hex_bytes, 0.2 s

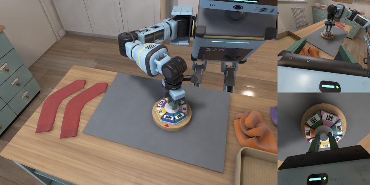R 82 708 563, -1 100 0, 38 0 -92, 30. L 530 528 593, -95 24 -20, -18 12 98, 110. Base. Camera 1600, -7 74 67, 100 9 0

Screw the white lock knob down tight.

8008008068087FFD1CC81800800800800800800000800800800
